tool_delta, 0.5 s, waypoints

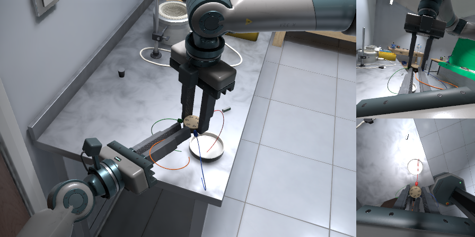R 68 556 544, 0 100 0, 67 0 -74, 39. L 37 563 516, 74 0 67, 63 -35 -69, 17. Camera 717, 4 71 70, 100 -6 0

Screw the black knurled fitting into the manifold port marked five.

R500499499500500500461 L500500499500501526483
